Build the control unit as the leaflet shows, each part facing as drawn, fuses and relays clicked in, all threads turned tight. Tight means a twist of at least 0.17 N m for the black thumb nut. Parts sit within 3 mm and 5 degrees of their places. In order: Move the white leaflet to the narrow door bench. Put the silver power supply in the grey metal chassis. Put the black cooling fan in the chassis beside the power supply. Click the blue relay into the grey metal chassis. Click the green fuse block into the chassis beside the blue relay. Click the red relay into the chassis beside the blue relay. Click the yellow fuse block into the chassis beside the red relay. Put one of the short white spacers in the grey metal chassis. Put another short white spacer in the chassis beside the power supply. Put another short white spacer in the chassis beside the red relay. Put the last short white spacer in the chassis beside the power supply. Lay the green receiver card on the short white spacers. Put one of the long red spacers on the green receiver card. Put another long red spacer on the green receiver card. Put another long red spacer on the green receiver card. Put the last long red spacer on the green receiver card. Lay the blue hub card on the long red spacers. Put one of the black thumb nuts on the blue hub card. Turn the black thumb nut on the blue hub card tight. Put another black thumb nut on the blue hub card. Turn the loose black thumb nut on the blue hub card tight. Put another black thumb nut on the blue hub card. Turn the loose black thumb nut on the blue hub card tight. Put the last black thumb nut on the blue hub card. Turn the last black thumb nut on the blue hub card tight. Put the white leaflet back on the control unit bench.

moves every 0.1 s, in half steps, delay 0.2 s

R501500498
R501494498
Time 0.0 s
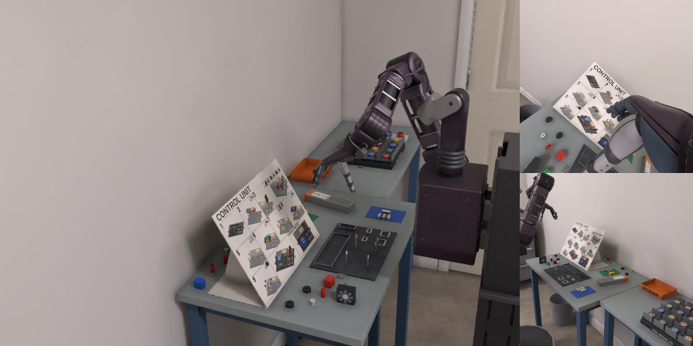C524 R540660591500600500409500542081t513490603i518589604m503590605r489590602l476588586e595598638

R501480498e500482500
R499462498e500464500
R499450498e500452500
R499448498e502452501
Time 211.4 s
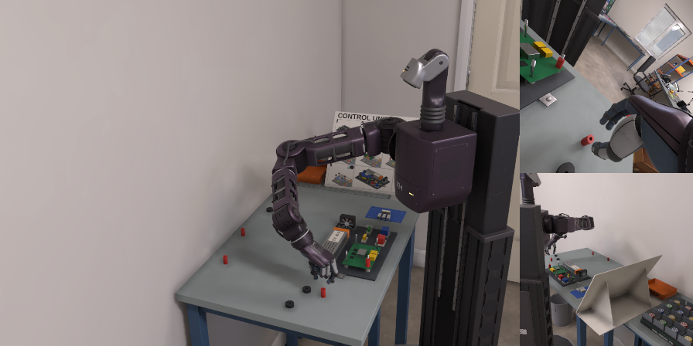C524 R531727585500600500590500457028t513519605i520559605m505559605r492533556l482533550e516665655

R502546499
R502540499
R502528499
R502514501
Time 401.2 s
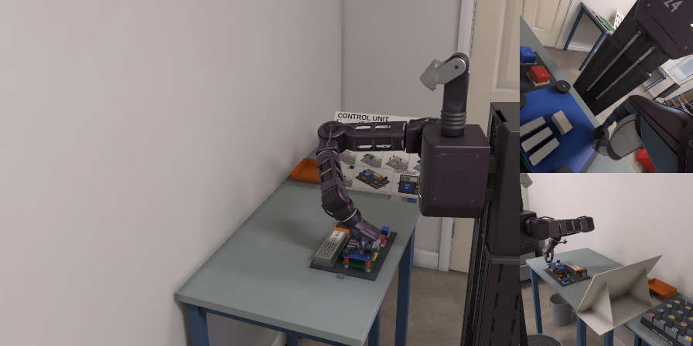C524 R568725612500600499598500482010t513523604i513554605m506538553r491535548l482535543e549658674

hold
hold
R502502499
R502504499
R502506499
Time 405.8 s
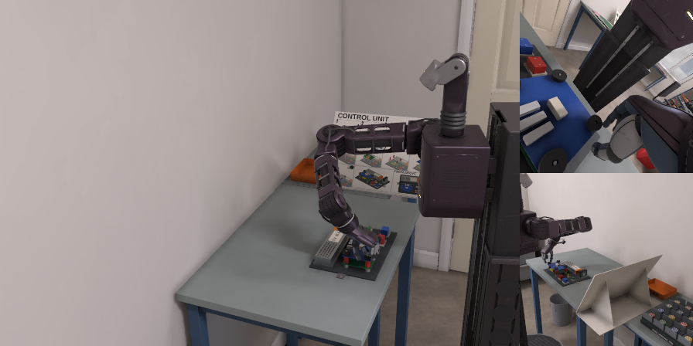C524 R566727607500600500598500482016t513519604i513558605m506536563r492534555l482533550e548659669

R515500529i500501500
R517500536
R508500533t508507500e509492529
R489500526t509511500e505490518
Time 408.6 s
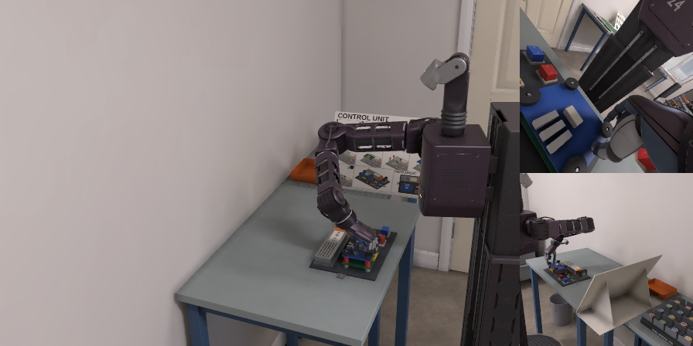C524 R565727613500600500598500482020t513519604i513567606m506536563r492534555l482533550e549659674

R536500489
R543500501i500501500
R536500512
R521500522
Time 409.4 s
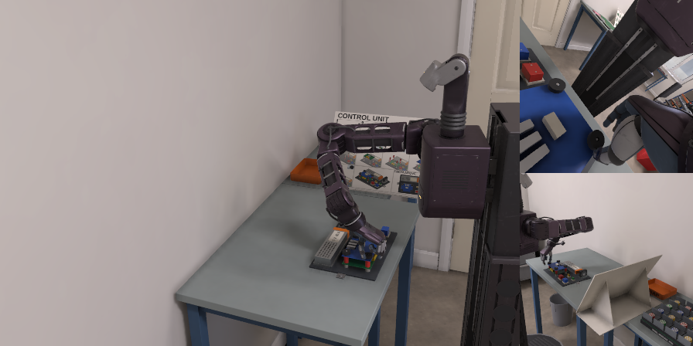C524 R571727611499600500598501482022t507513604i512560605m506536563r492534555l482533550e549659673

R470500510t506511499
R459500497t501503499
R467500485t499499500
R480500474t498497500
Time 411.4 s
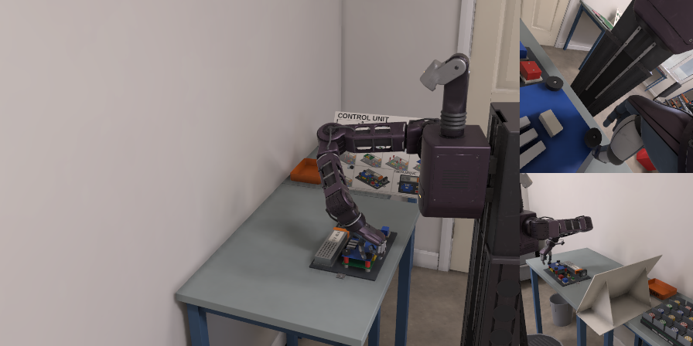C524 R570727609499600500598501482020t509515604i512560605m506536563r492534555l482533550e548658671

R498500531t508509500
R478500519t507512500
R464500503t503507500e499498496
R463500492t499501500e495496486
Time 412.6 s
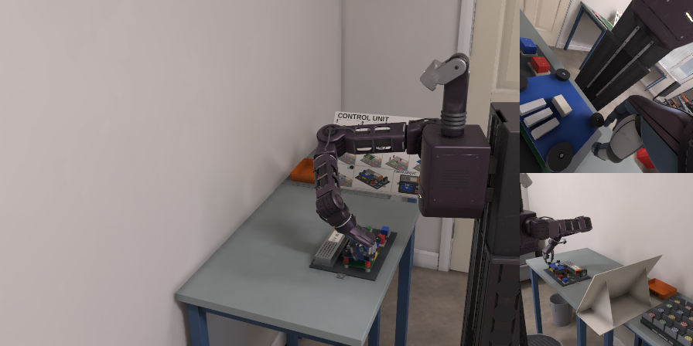C524 R564727608500600500598500482016t513519604i513559605m506536563r492534555l482533550e548659670

R529500516e503490518
R516500525
R514500533
R515500537t507504500
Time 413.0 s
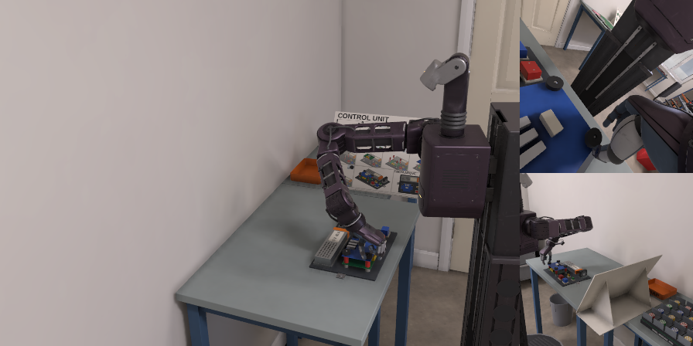C524 R570727609499600500598501482020t508516604i513560605m506536563r492534555l482533550e548658671

R500500529t509508500
R479498517t508511500
R462498502t503506499
R461500491t499501500
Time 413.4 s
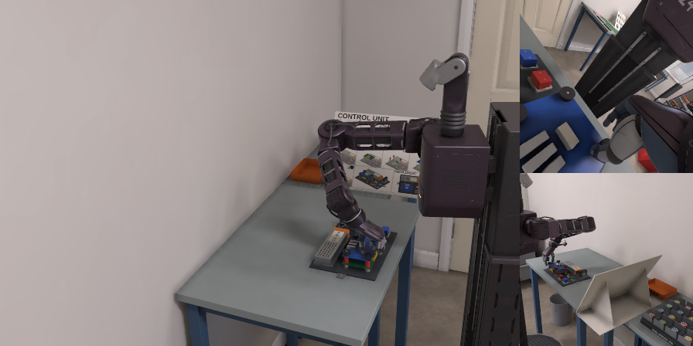C524 R571727616499600500598501482018t514517605i513560605m506536563r492534555l482533550e550658677

R474502481t498498500e492500475
R485500471t498498500
R488500461i499496500
R486500459i499493500
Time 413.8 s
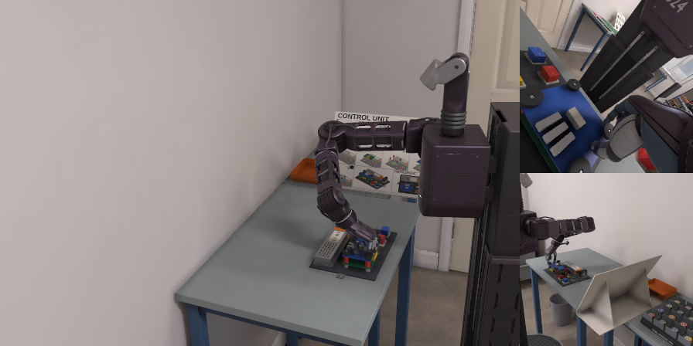C524 R565727614500600500598500482018t514519604i514565605m506536563r492534555l482533550e550658676

R503500468t499500500i499490499
R526500482i500491499
R540500497i500498500
R540500505i500502500e501494504
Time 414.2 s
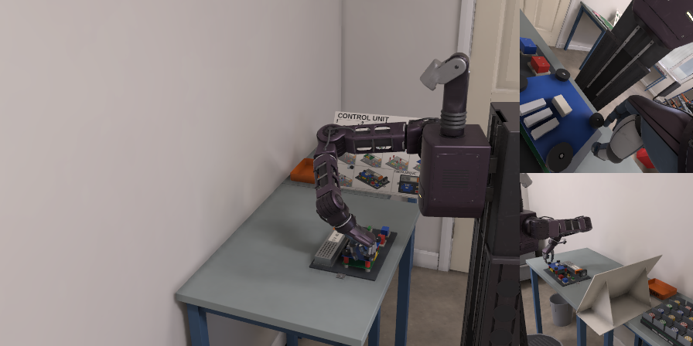C524 R564727608500600500598500482016t513519604i512559605m506536563r492534555l482533550e548659670

R527500516e503490513
R516500525
R513500535
R515500537t507504500
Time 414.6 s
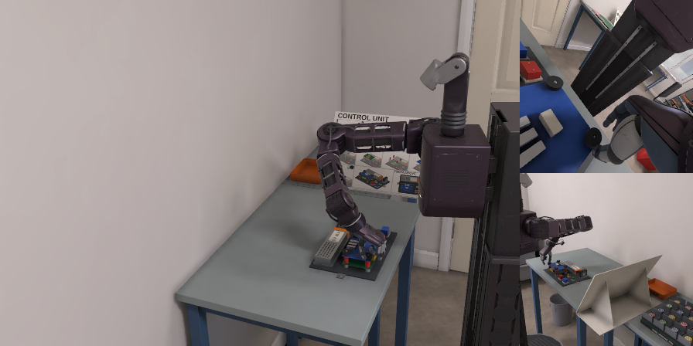C524 R570727609499600500598501482019t508516604i512560605m506536563r492534555l482533550e548658670

R500500531t509508500
R479498517t508511500
R464498503
R461500491t499501500
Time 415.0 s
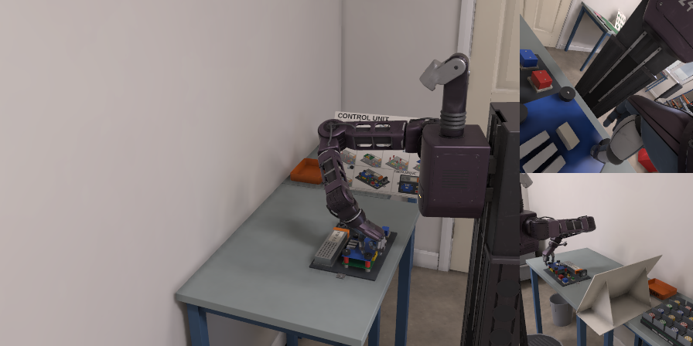C524 R571728616499600500598501482018t513517604i512560605m506536563r492534555l482533550e550657677

R474500481t498498500
R486500469e490498468
R486500461
R484500458i499493500
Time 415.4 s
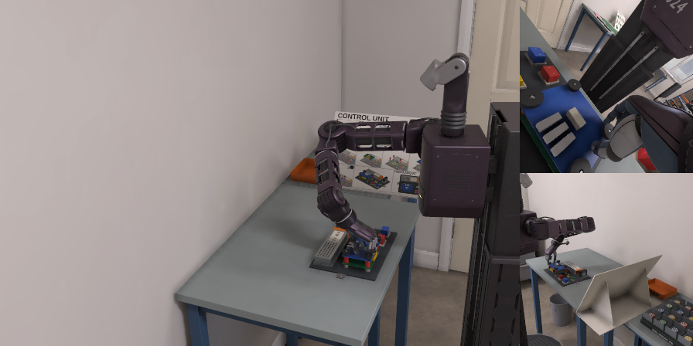C524 R565727615500600500598500482018t514520604i513565605m506536563r492534555l482533550e550658676

R502500469i500490499
R528500483i500491499
R543500495i500498500
R540500505i500502500
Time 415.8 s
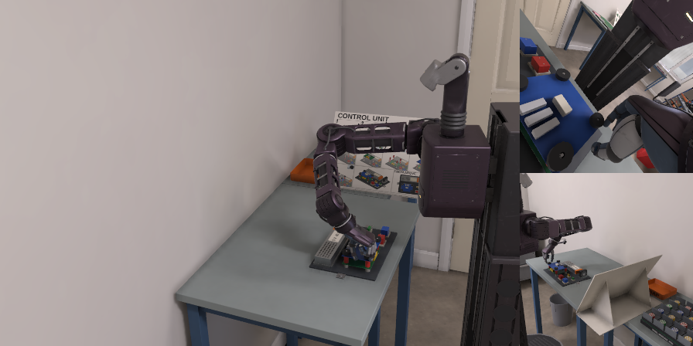C524 R564727608500600500598500482016t513519604i513559605m506536563r492534555l482533550e548659670

R527500516
R516500525e506492524
R516500533e508490531
R515500537t506504500e509492534
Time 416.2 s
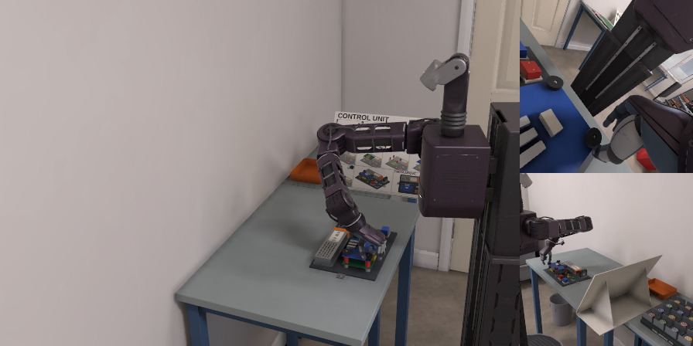C524 R570727609499600500598501482020t509516604i513560605m506536563r492534555l482533550e548659671

R500500531t508509500e508494525
R478500519t508512499
R462498502t503507499
R461500491t499500500
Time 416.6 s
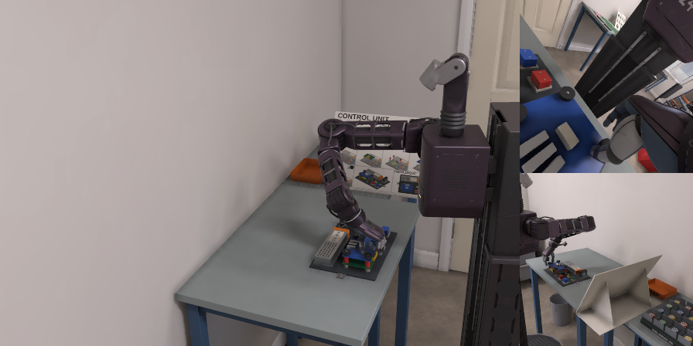C524 R571727616499600500598501482018t513517605i513560605m506536563r492534555l482533550e550657676

R474500481
R485500471
R486500461
R484500458i499493500
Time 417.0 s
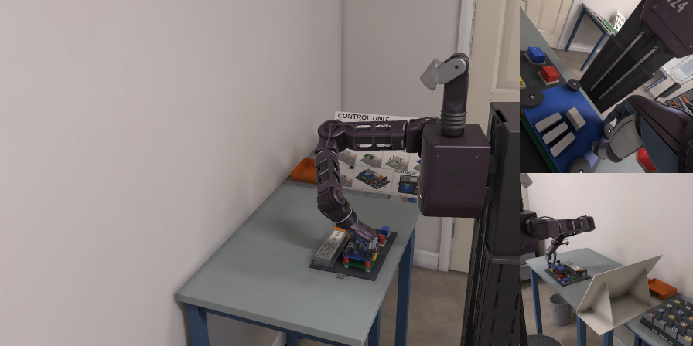C524 R565727614500600500598500482018t513519604i513565605m506536563r492534555l482533550e550658675

R503500468i499490500
R526500482i500490499e497496489
R542500497i500498500e499496496
R540500505i500501500e501494504
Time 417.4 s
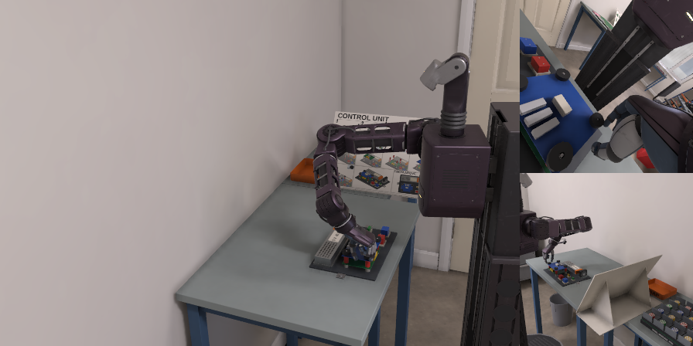C524 R564727608500600500598500482016t513519604i512559606m506536563r492534555l482533550e548659670

R529500516i500503500e504496516
R516500525e506498522
R514500533e509498529
R515500537t506504500e509492534
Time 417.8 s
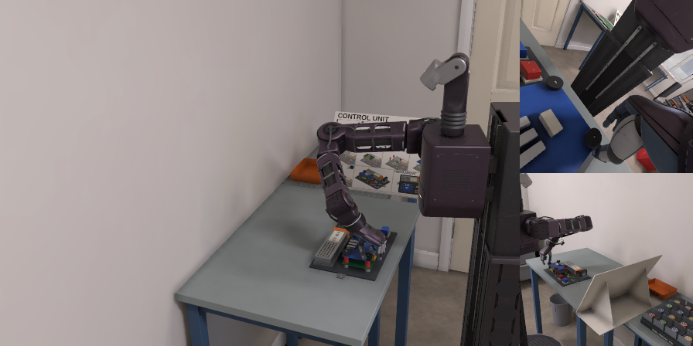C524 R570727609499600500598501482020t509516604i512560605m506536563r492534555l482533550e548658670

R500500531t509508500
R478500519t508512499
R464500503
R461500491t499501500
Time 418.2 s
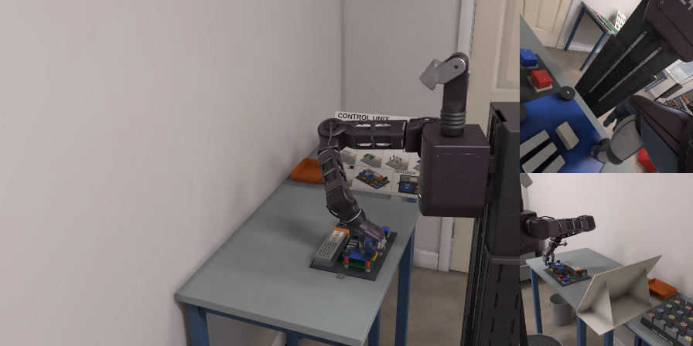C524 R571728616499600500598501482019t513517605i512560605m506536563r492534555l482533550e550657676

R472500480t498498500
R485498471
R488500461i500495500
R486500459i499492499
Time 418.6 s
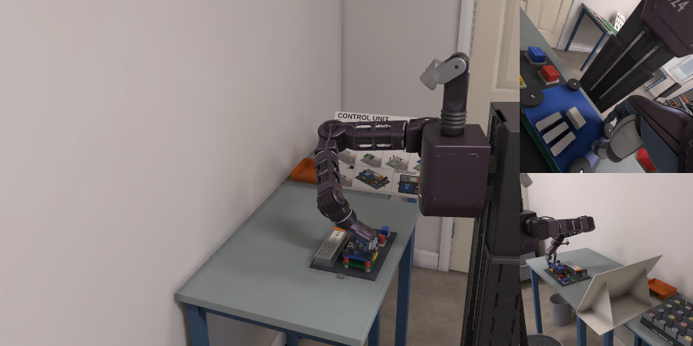C524 R565728614500600500598500482018t514520604i513565606m506536563r492534555l482533550e550658675

R503500468i499490499
R524500482t499499501i500491499e496496484
R527500493i500498500
Ri501501500
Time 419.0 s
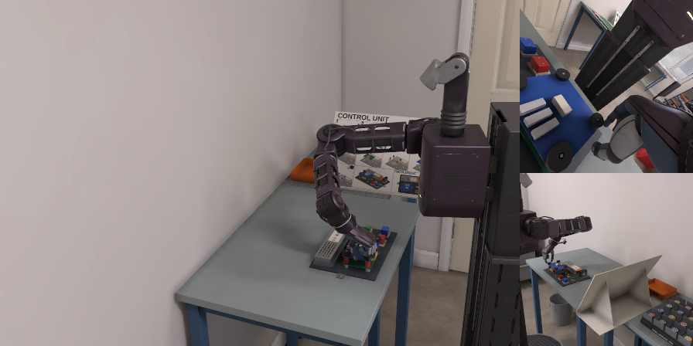C524 R564728608500600500598500482016t513519604i512559605m506536563r492534555l482533550e548659670

Ri500502500
hold
hold
R516500502
R529502508
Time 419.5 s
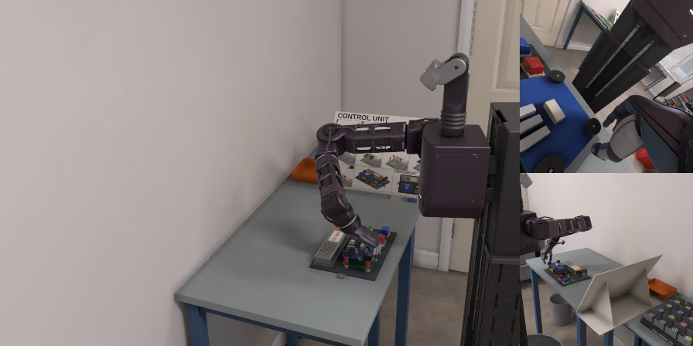C524 R567728607500600500598500482017t512518605i513559605m506536563r492534555l482533550e548658669

R526500518
R516500525
R514500533t503503499
R515500535t507505499
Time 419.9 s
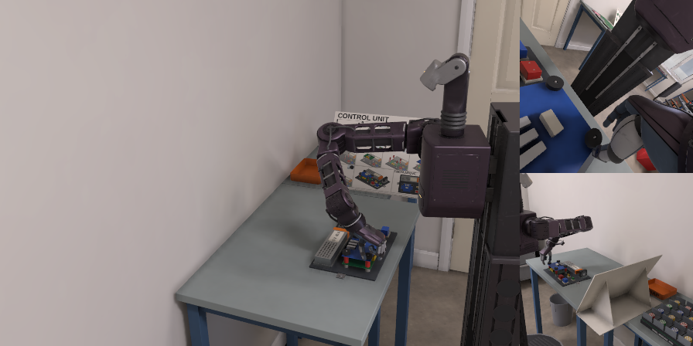C524 R570728610499600500598501482020t508516605i512560605m506536563r492534555l482533550e548658671

R500500531t509509499e507492521
R479498517t508512499
R462498502t503506500
R461500491t499500500
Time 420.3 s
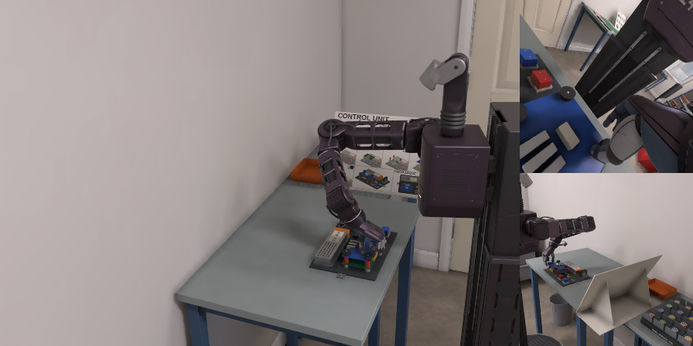C524 R571728616499600500598501482018t514518604i512560605m506536563r492534555l482533550e550657676

R474500481
R487500472t498498500
R486500461
R484500458i499493500
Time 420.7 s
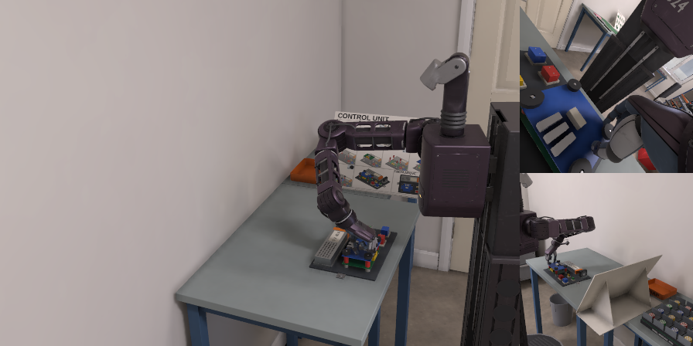C524 R565728615500600500598500482018t514520604i513565606m506536563r492534555l482533550e550658675

R503500468i500491500
R526500482i501491499e496494484
R540500497i500498500
R540500505i500501500
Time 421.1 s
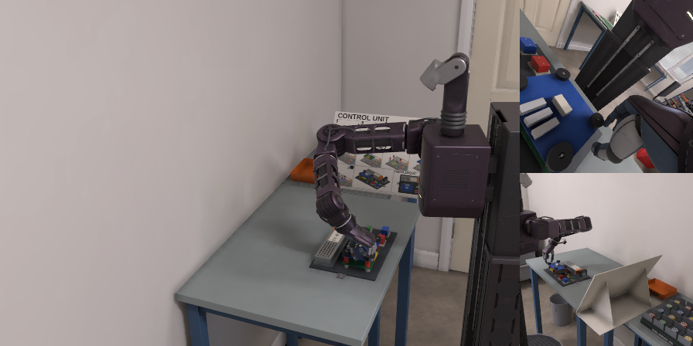C524 R564728608500600500598500482016t513519604i512560606m506536563r492534555l482533550e548659669

R529500516i500502500
R518500526
R514500533i500501500
R515500537t506504501
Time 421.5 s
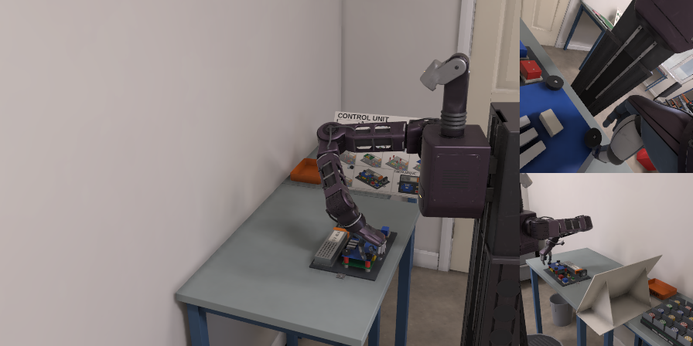C524 R570728609499600500598501482019t509516604i513559605m506536563r492534555l482533550e548658670

R499498533t510508501
R480498521t511512500e505494514
R464500505t505508499
R461500491t499501500
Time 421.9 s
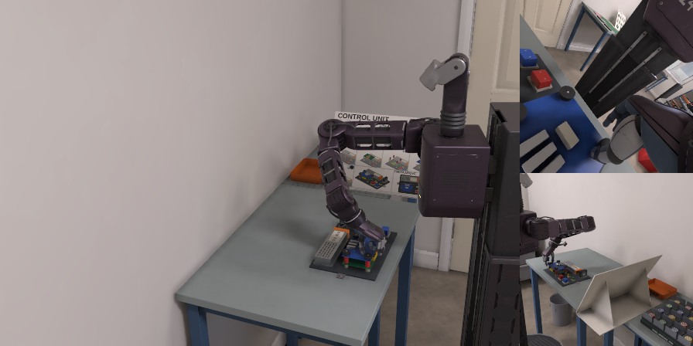C524 R571728616499600500598501482019t513516605i513560605m506536563r492534555l482533550e550657676

R475500479
R486500469t498498500
R488500461
R485500456t499499500i498495500
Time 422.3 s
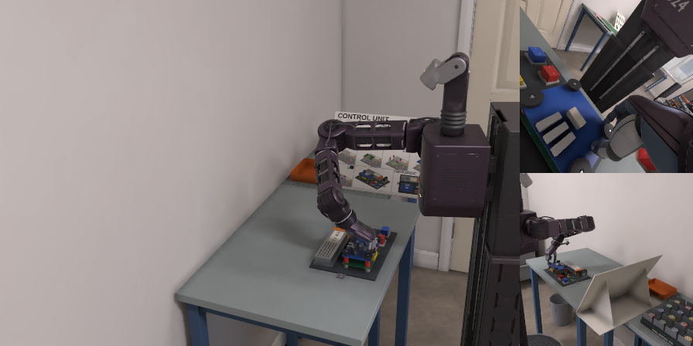C524 R565728615500600500598500482017t514520605i514563606m506536563r492534555l482533550e550657675

R500500463i498491499
R522500481i499490499e497496489
R530500510i500498499e502492509
R521500529500494500500i500501500e505494520
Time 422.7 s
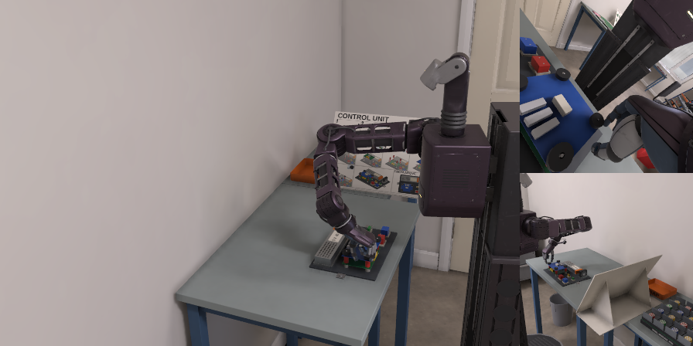C524 R564728608500600500598500482017t513518605i513560606m506536563r492534555l482533550e548659669

R508500525500468500500e499498496
R504502509500436500500e489488449
R501500496500418500500e483470419
R501500496502412501500
